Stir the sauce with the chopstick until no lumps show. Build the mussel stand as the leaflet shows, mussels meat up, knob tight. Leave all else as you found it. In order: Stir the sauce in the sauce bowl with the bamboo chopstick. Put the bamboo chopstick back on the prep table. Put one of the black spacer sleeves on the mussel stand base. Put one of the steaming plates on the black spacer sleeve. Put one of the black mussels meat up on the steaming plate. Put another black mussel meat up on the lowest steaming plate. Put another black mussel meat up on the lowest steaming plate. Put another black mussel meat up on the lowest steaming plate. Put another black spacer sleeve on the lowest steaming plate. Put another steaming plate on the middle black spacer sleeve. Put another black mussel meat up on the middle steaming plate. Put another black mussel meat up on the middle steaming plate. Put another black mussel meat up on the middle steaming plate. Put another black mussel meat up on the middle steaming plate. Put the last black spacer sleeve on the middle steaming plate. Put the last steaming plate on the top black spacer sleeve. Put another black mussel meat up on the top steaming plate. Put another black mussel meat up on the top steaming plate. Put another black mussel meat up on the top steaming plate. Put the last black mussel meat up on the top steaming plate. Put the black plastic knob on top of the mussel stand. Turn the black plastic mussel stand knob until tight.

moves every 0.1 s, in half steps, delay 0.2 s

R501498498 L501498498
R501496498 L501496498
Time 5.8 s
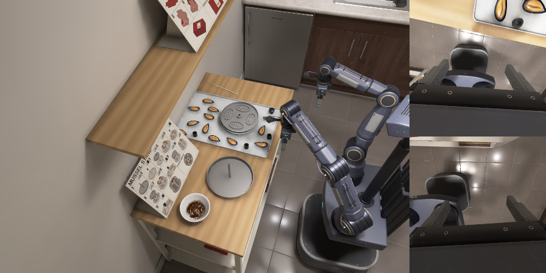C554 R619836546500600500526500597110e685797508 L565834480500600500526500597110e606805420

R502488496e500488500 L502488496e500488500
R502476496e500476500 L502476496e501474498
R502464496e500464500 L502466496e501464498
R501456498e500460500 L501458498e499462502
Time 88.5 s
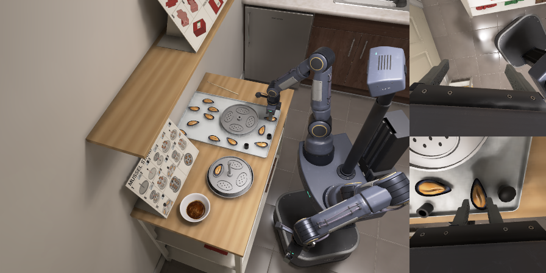C554 R558868545500600500535500594033e602747525 L554835349493600505557500582110e627747368

hold
R503498499500496500503
R504494500500492500511
R506492501500488500500
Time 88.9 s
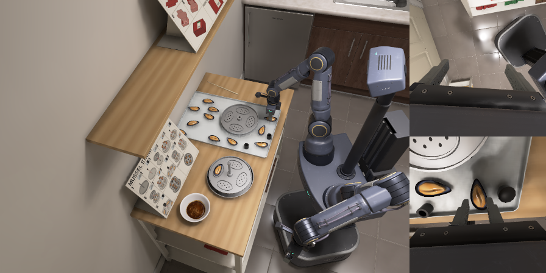C554 R559868545500600500534500594036e602747525 L554835349493600505557500582110e627747368

R509490500499486502503
R509492500499486502500
R506494501500490500500
hold
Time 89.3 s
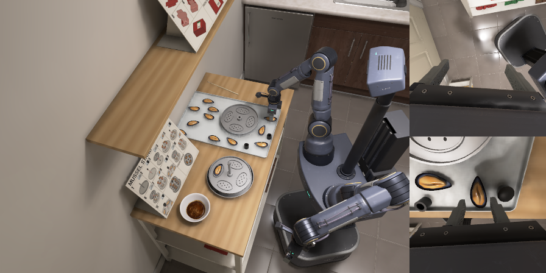C554 R560866545500600500526500597047e604747524 L554835349493600505557500582110e627747368

hold
hold
R503504499500496500500
R503508499500492500500
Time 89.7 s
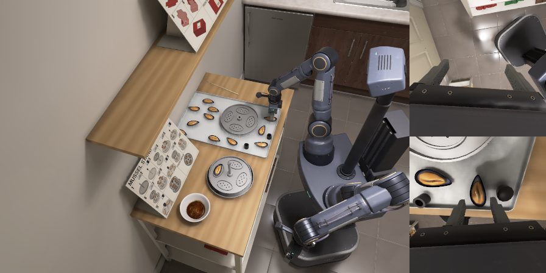C554 R560866545500600500523500597047e605747524 L554835349493600505557500582110e627747368

R502512501500488500500
R502518501500486500500
R502528501500490500500
R502532501500494500500
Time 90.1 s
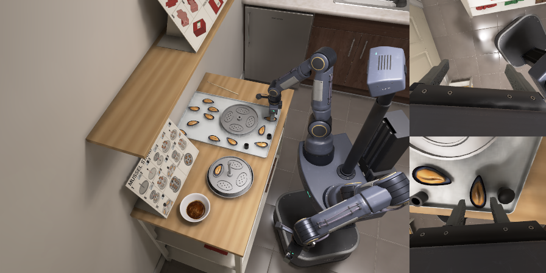C554 R560868545500600500515500599047e604747525 L554835349493600505557500582110e627747368

R502528501
R503522499
R503512499
hold
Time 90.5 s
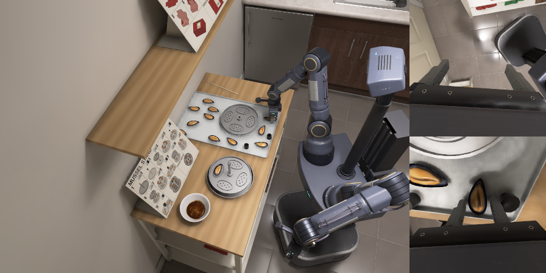C554 R560874545500600500512500599047e597749527 L554835349493600505557500582110e627747368

hold
R500498500502500501486
hold
hold
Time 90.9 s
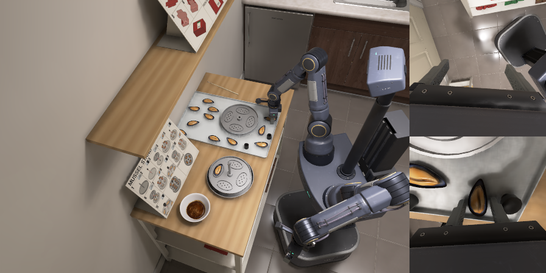C554 R560875545500600500512500599047e595749527 L554835349493600505557500582110e627747368

hold
hold
hold
R502498501
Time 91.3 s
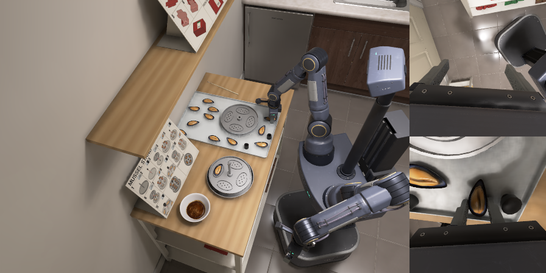C554 R560875545500600500512500599035e595749527 L554835349493600505557500582110e627747368

R502492501500500500497
R503484499
R503474499
R503468499
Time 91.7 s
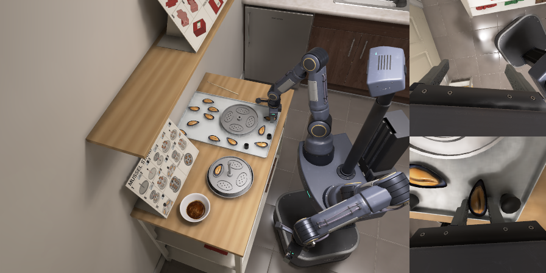C554 R560874545500600500512500599035e597748526 L554835349493600505557500582110e627747368

R500470500
R500480500
R502490501
hold
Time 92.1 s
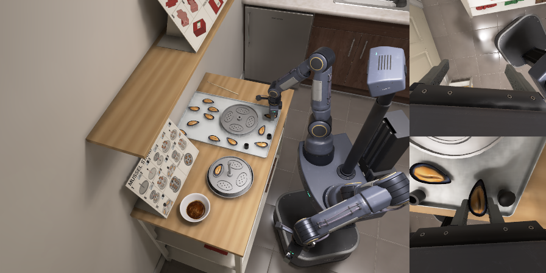C554 R560868545500600500512500599035e603747525 L554835349493600505557500582110e627747368

hold
hold
hold
R499488497500496500496
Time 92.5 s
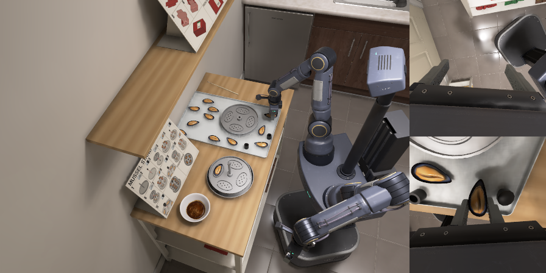C554 R560868545500600500512500599035e603747525 L554835349493600505557500582110e627747368

R493476492500492500500
R479470476499484502500
R462468459499478502500
R449474445500472500500
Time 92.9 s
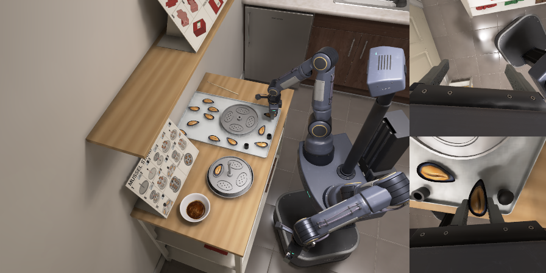C554 R559864544500600500507500600035e605747524 L554835349493600505557500582110e627747368

R439484438500466500500
R432492430498466499500
R429496424498466499500
R433498419500468500500
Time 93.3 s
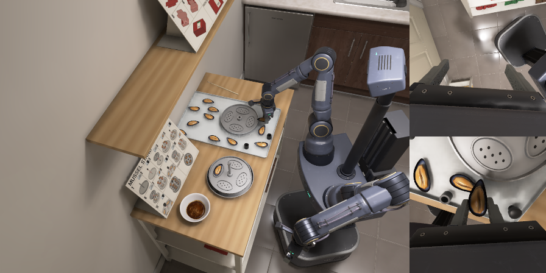C554 R545860530500600500481500598034e601747525 L554835349493600505557500582110e627747368

R437500415499468502500
R446500411499466502500
R454498405499464502500
R465498404499466502500
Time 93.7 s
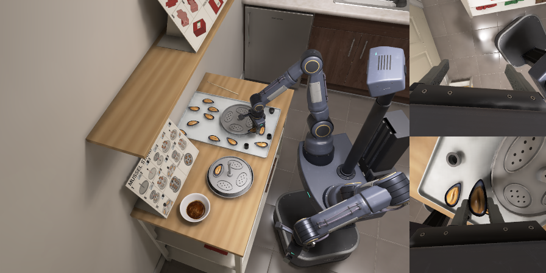C554 R531860511500600500457500590034e588749523 L553835349493600505557500582110e627747368

R473498397499464502500
R480500398500464500500
R483500395498464499500
R481502399498466499500
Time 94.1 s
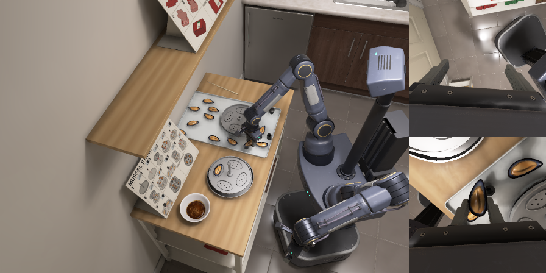C554 R524860489500600501435500576034e577751517 L554835349493600505557500582110e627747368

R479504400499466502500
R473506402499464502500
R467506405500464500500
R465508409500466500500
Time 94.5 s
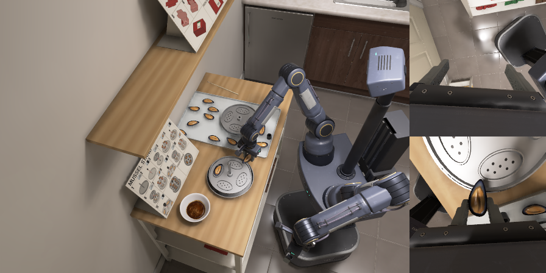C554 R520861470500600500419500559034e569754511 L554835348493600505557500582110e627747368

R467510419497470501500
R475510443497478501500
R484512470499488502500
R493516487
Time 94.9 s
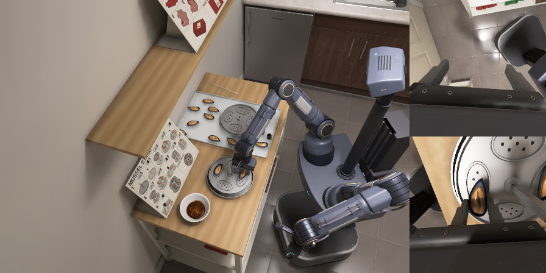C554 R512863450501600500407501536034e556761499 L553835348493600505557500582110e627747368

R499518497500498500513
R501512503500500500500
hold
R504500502
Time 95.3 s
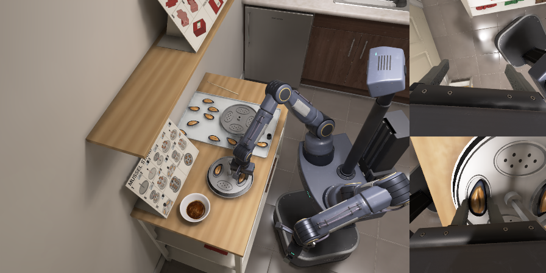C554 R510866448500600500406500534034e553763497 L554835348493600505557500582110e627747368

hold
hold
hold
hold
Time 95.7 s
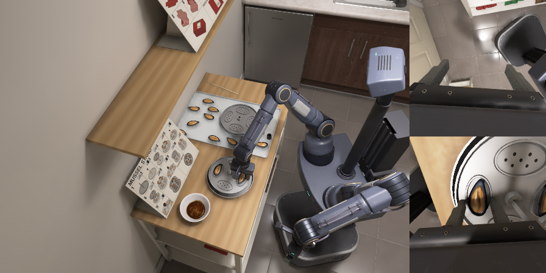C554 R510867448500600500406500534047e553763496 L554835348493600505557500582110e627747368

hold
hold
R503500504
hold
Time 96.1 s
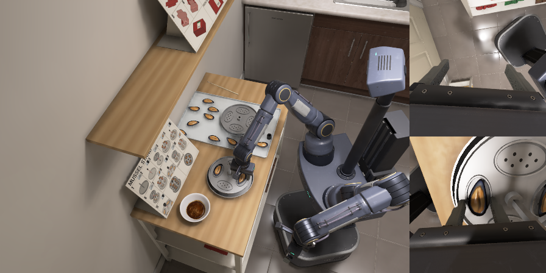C554 R510867448500600500406500534047e553763496 L554835348493600505557500582110e627747368

hold
hold
R501486503
R500470504500502500500
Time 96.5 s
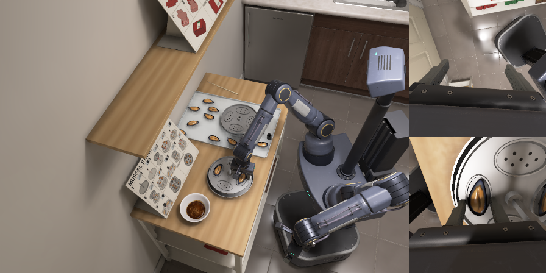C554 R511867448500600500406500534047e553763497 L554835348493600505557500582110e627747368

R496450521500510500500
R491442540500520500500
R484458559500530500500
R478480572500536500500
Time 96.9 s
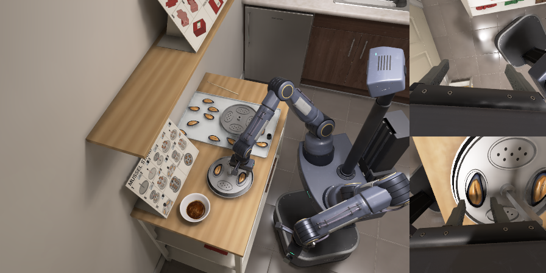C554 R510858453500600500409500541047e558759500 L554835348493600505557500582110e627747368

R476494584500538500500
R472500596500538500500
R470504604500538500500
R470506606500536500500
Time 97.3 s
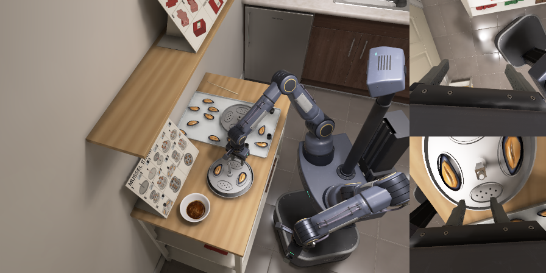C554 R505855468500600500422500562047e561758506 L554835348493600505557500582110e627747368

R468506609500538500500
R469506607500538500500
R470508606500536500500
R470508604502536501500
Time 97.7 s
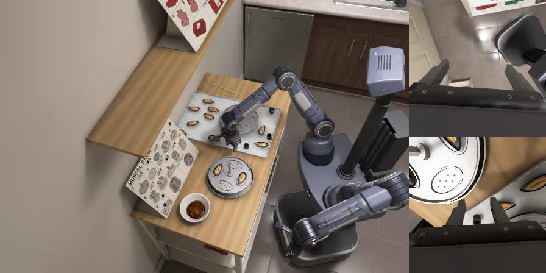C554 R497857491500600500442501582047e562759513 L554835348493600505557500582110e627747368

R469506607502538501500
R469506607500536500500
R469506607500536500500
R470506606500536500500
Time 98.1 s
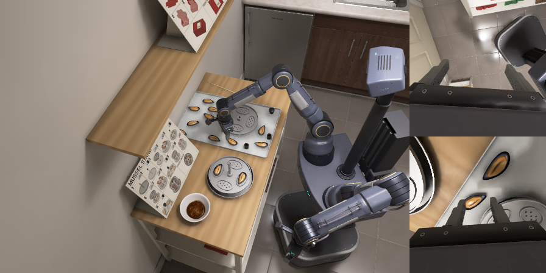C554 R490859516500600500470500595047e559763520 L554835348493600505557500582110e627747368

R470506604501536503500
R470506604501536503503
R470506608502538501500
R471506602500538500505
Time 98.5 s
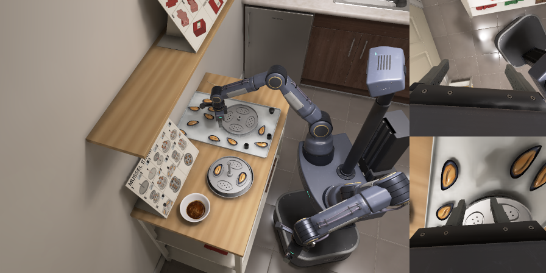C554 R483860537500600500494500600047e555768524 L554835349493600505557500582110e627747368

R471508597500538500500
R474508588500536500500
R479510577502532501500
R483512565502526501500
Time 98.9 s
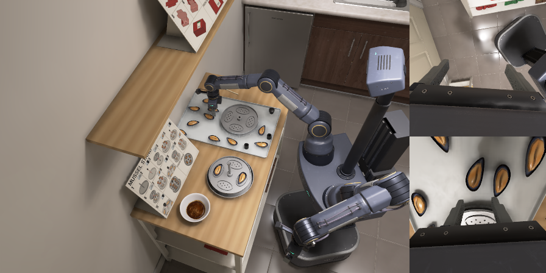C554 R476862561501600499526500597052e546784532 L553835349493600505557500582110e627747368

R485514548502518501500
R490514529499510502500
R496508512
R501502503502502501500
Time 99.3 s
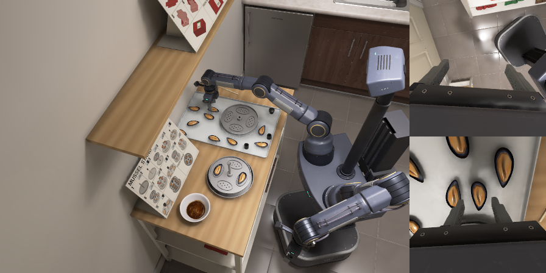C554 R473865571500600500539500592052e542794536 L553835349493600505557500582110e627747368

hold
hold
hold
hold
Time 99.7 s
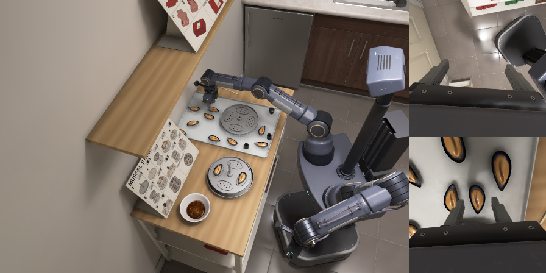C554 R472866572500600500540500592052e541797536 L554835349493600505557500582110e627747368

R503496499
hold
R502496496
hold
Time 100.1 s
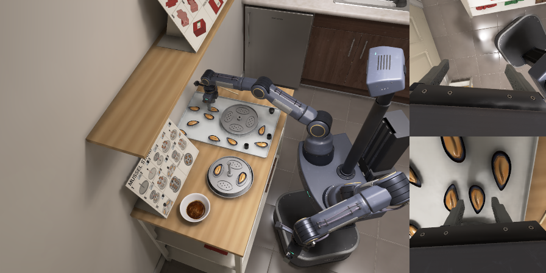C554 R472866572500600500540500592052e541797536 L554835349493600505557500582110e627747368

hold
hold
R503508499
R503518499
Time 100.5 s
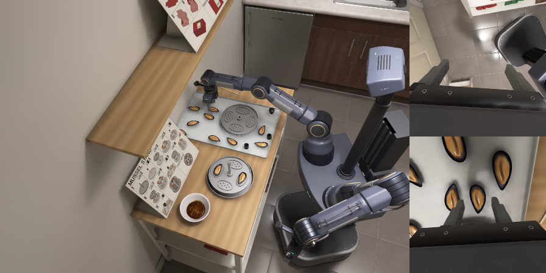C554 R472866572500600500540500592052e541796536 L554835349493600505557500582110e627747368

R503528499
R503536499
R503532499
R501522498
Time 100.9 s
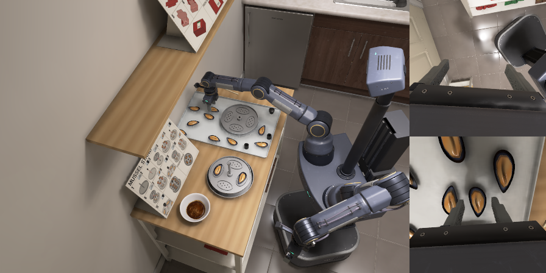C554 R472872572500600500540500592052e541798536 L554835349493600505557500582110e627747368

R501510498
R503502499
hold
R503498499500498500480
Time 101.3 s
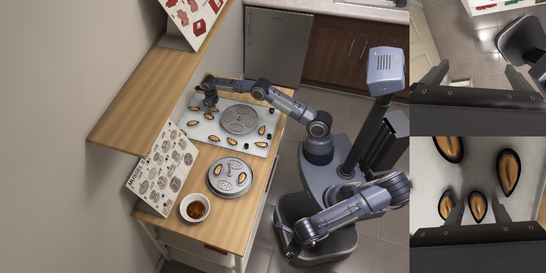C554 R472875572500600500540500592052e541800537 L553835349493600505557500582110e627747368

hold
R503498499500500500500
hold
hold
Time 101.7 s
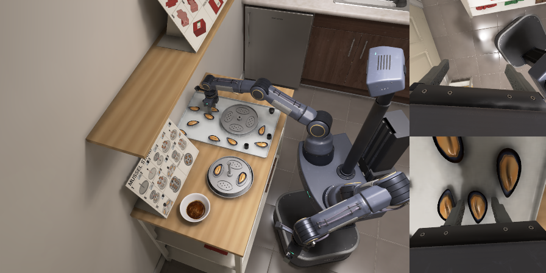C554 R472875572500600500539500592044e541800537 L554835349493600505557500582110e627747368

hold
R500496500
R500490500
R503484499
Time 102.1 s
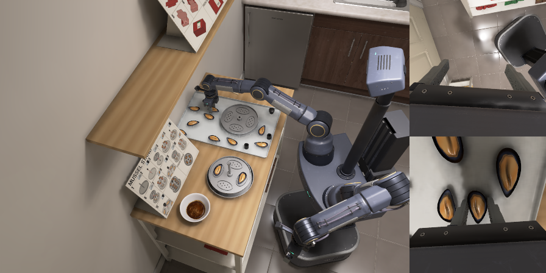C554 R472875572500600500540500592036e541800537 L554835349493600505557500582110e627747368

R503472499
R503466499
R503470499
R503480499
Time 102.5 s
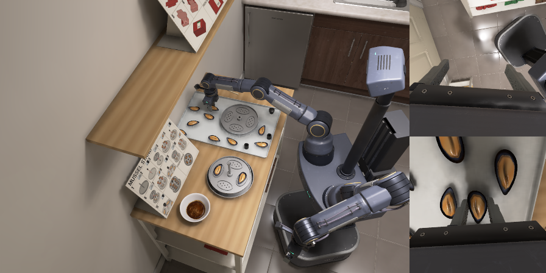C554 R472870572500600500540500592036e541798536 L554835349493600505557500582110e627747368

R503490499
hold
hold
R505486494
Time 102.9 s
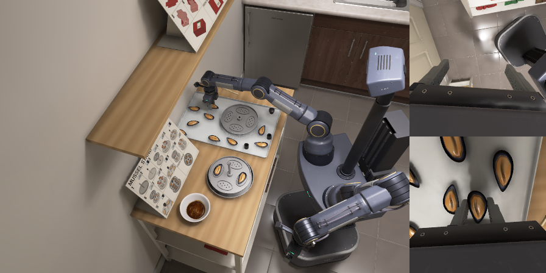C554 R472868572500600500540500592036e541797536 L554835349493600505557500582110e627747368

R508474484
R513466460
R522466433
R527472411500502500500
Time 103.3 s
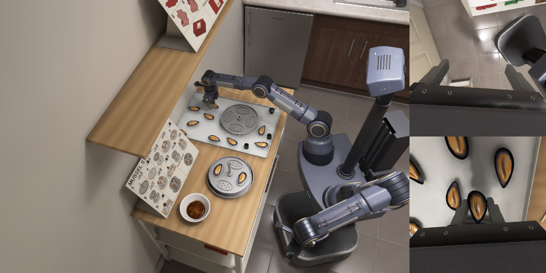C554 R473865570500600500540500592036e542794535 L553835349493600505557500582110e627747368

R528482400
R529490394
R530496396
R530498396498502499500
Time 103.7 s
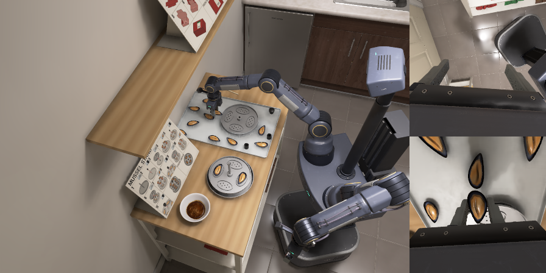C554 R478860550500600500541500591036e548777528 L554835349493600505557500582110e627747368

R529498394
R528498395
R529498394
R530498394500502500500
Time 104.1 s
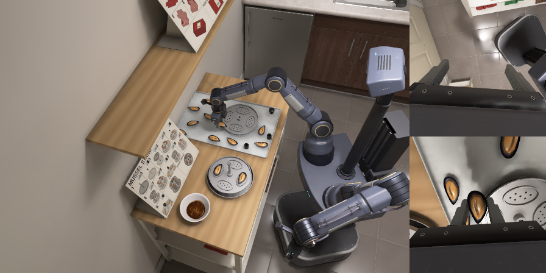C554 R484860527500600500541500591036e554767519 L554835349493600505557500582110e627747368

R530498396e514480471
R530498396
R530498396
R530500396
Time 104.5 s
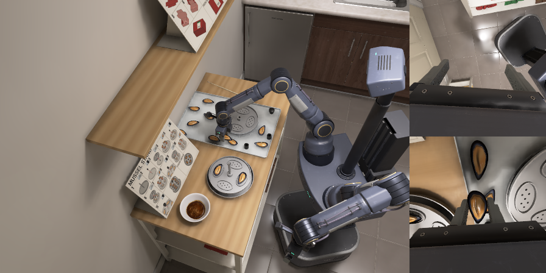C554 R491860501500600500542500591036e558761510 L554835349493600505557500582110e627747368

R529502398500502500500
R528504400
R525508414
R520516438
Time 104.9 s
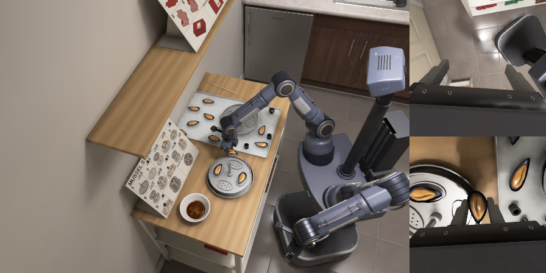C554 R497860479500600501543499590036e559759501 L554835348493600505557500582110e627747368

R512524463
R505524485
R502520496497500501513
R502512501
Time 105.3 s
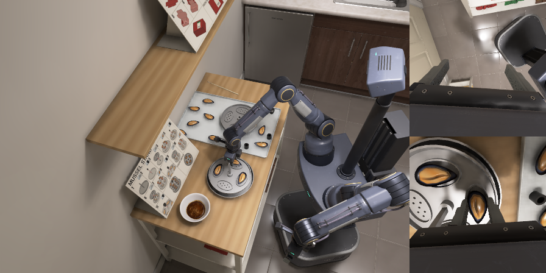C554 R500864470500600501543499590036e558759496 L554835348493600505557500582110e627747368

R503504504500500500500
R501498503
hold
hold
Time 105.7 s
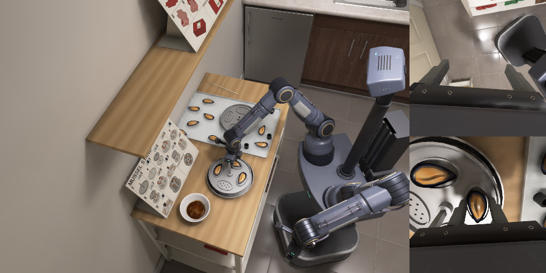C554 R500867469500600500543500590049e556760496 L554835348493600505557500582110e627747368

hold
hold
hold
hold
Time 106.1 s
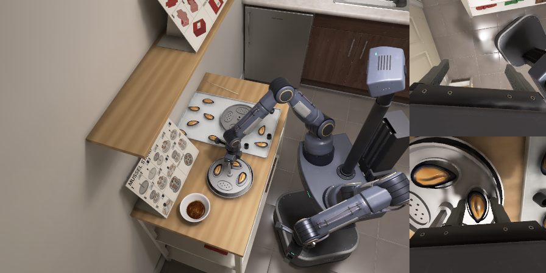C554 R500866469500600500543500590049e556760496 L554835348493600505557500582110e627747368

R501500503
hold
hold
hold
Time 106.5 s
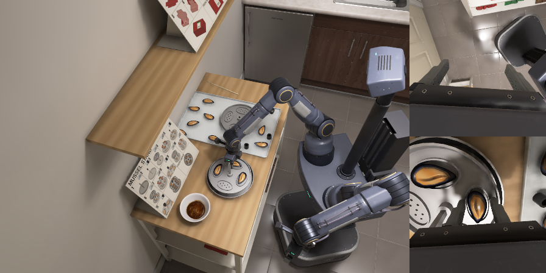C554 R499867470500600500543500590049e556760496 L554835348493600505557500582110e627747368

R502488501
R504476506
R508468524500504500500
R512468548500510500500
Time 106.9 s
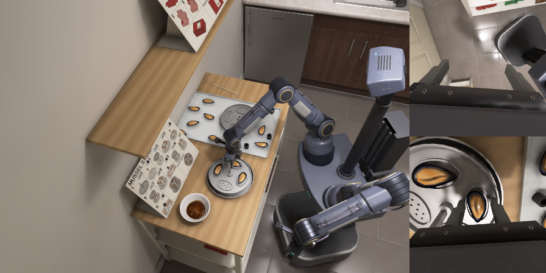C554 R499864470500600500543500590049e558759497 L554835348493600505557500582110e627747368

R509478576500516500500
R505492597500520500503
R503504602500522500500
R501512601500522500504
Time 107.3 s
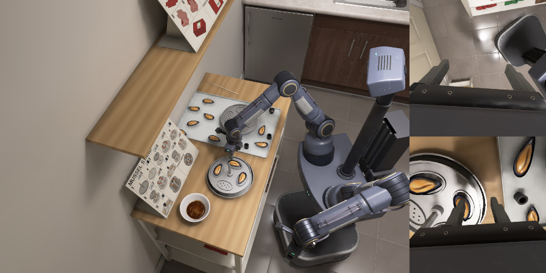C554 R501860485500600500553500585049e563756504 L554835348493600505557500582110e627747368

R500516589500522500500
R502518577500520500500
R501518552500512500500
R501516525500506500500
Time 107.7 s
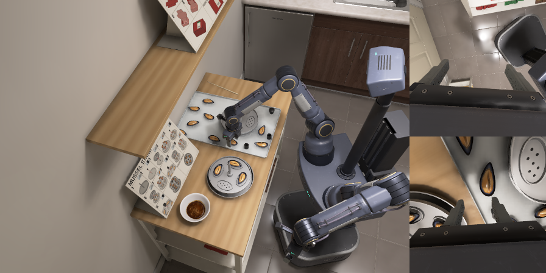C554 R501863504500600500566500575053e563757511 L554835349493600505557500582110e627747368

R502510510
hold
R502500501
hold
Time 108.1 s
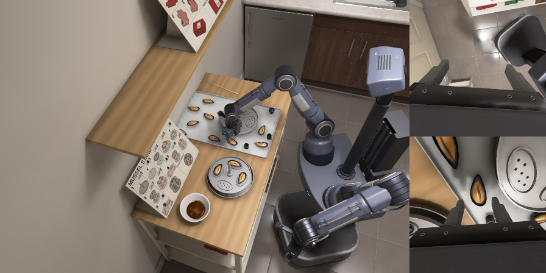C554 R501866508500600500568500573053e562758512 L554835348493600505557500582110e627747368

hold
R502508501
R504518502
R504530502
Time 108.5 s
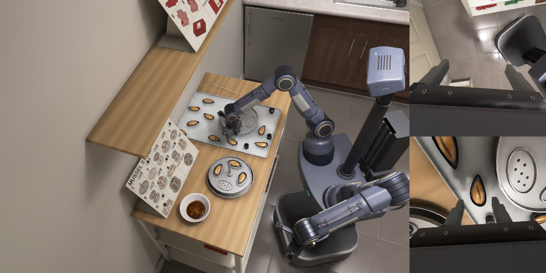C554 R501866508500600500568500574053e562758512 L554835349493600505557500582110e627747368

R504536502
R501532503
R502522501
R502512501
